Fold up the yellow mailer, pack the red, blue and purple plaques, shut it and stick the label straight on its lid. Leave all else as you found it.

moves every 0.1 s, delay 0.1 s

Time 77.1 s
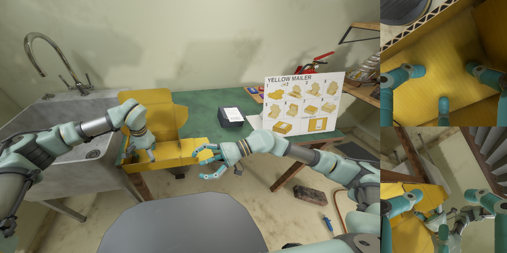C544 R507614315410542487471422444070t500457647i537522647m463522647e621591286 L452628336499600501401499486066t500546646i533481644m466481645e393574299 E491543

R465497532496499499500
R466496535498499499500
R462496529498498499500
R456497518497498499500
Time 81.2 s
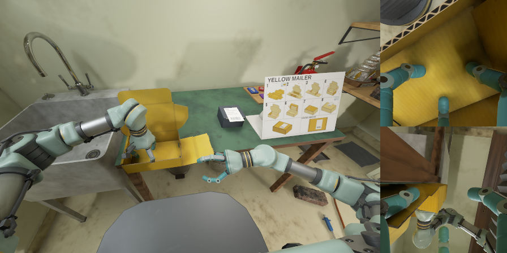C544 R513623320405531503487468406082t500451647i542525647m458525647e624598276 L452628336499600501401499486066t500545646i533481644m466480645e393574299 E491543

R480469525501487494500t500494499
R478473531498489494500t500493499i504502500m496502500
R475475533495492494500t500494499
R473476533492495493500t500496500
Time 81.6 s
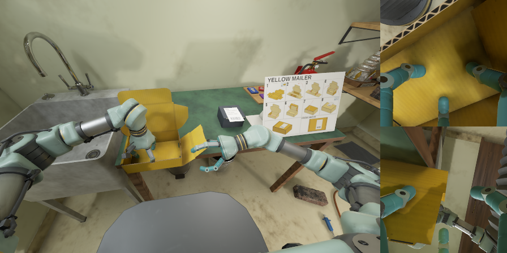C544 R507613327408537491498471404092t500445646i546527647m454527647e617595290 L452628336499600501401499486066t500545646i533481644m466480645e393574299 E491543

R470478531490499491500
R467480526487505488500
R465483520483511485500t500500501
R464486513481516481500t500501501
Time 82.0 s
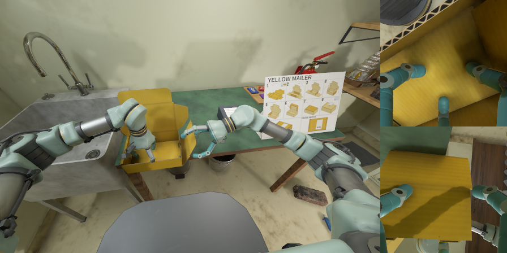C544 R499606337412544484497460408097t500441646i548527647m452528647e605591304 L452628336499600501401499486066t500545646i533481644m466480645e393574298 E491543

R464489508480520477500t500502501
R467494504480523473500t500503500
R471499502480524470500i498501500
R476506500482526468500
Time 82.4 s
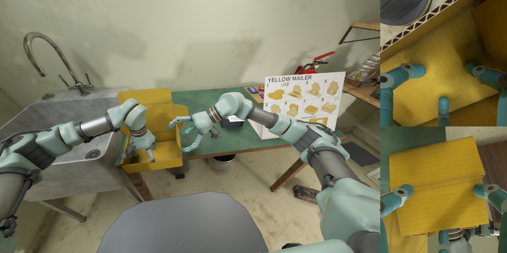C544 R488603341422561488469445422098t500443647i551526646m452528647e595581316 L452628336499600501401499486066t500545646i533481644m466480645e393574298 E491543

R480512499484527468500i495503501
R486517498487526470500i495502501
R491519498489524473500t500503500i494500501m502499500
R495518497492521477500t500507500i490495500m509495500
